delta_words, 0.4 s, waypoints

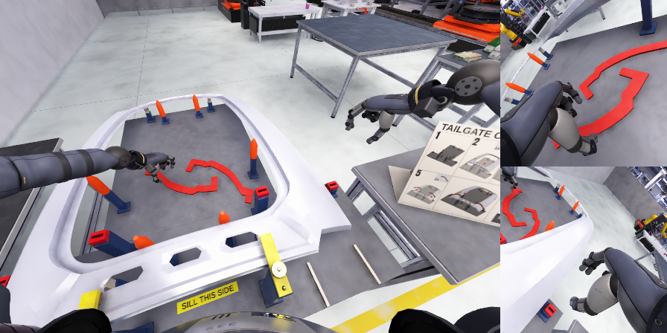R 317 337 410, -5 100 7, -57 -9 82, 51, tips 15 14 125, 24 80 125, 6 80 125, -10 40 66, -21 39 59. L -349 604 467, 2 100 0, -38 0 -92, 41, tips 15 -8 120, 15 -84 116, 7 -44 74, -10 -40 66, -21 -39 59. Base. Head 0 50. Camera 738, 0 77 64, 100 0 0

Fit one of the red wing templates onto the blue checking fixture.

R right 0 close 1t500500500i500500500m500499500r500500500l501500500 L left 7 down 87 away 15 ccw 3 tipleft 1 close 12t501490488i501508491m500500500r500500500l500500500 B500500500
